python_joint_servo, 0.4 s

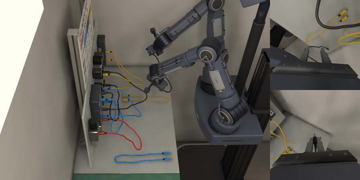R joints -48 17 -37 115 -55 62 99, 420 -281 246, 22 -56 -80, -85 -51 12, 13. L joints -52 44 -32 102 40 50 45, 396 -79 160, -11 -44 -89, 72 -65 23, 39. Torso joints 571. Base. Camera 554 1254 1466, -2 -71 -71, -100 2 0
right.servo_j([-0.846, 0.299, -0.637, 2.016, -0.952, 1.082, 1.736])
right.gripper.move(0.013)
left.servo_j([-0.912, 0.761, -0.553, 1.773, 0.701, 0.872, 0.782])
left.gripper.move(0.039)
torso.move(0.571)
base.move(0.000, 0.000, 0.000)

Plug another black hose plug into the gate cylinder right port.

right.servo_j([-0.897, 0.245, -0.540, 1.781, -0.914, 1.195, 1.379])
right.gripper.move(0.000)
left.servo_j([-0.837, 0.852, -0.494, 1.706, 0.800, 0.893, 0.811])
